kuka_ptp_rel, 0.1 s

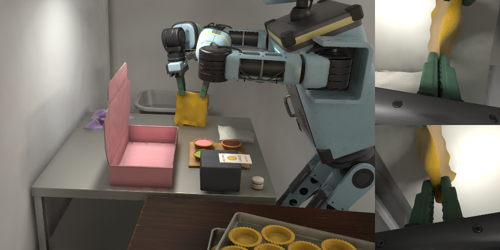R joints 111 29 -82 93 98 -99 -102, 486 -117 134, -18 4 -98, 23 97 -1, 12. L joints 114 0 -86 99 79 -93 85, 407 -93 133, 19 -4 -98, -23 -97 -1, 3. Torso joints 433. Base. Camera 460 1450 580, 0 -94 -35, -100 -1 3

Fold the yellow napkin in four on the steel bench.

R: PTP_REL {A1 -0.12, A2 0.95, A3 0.22, A4 1.03, A5 0.11, A6 0.28, A7 2.46}
R: GRIP(2.7)
L: PTP_REL {A1 -0.04, A2 0.32, A3 0.12, A4 0.50, A5 0.06, A6 0.31, A7 -2.19}
L: GRIP(0.0)
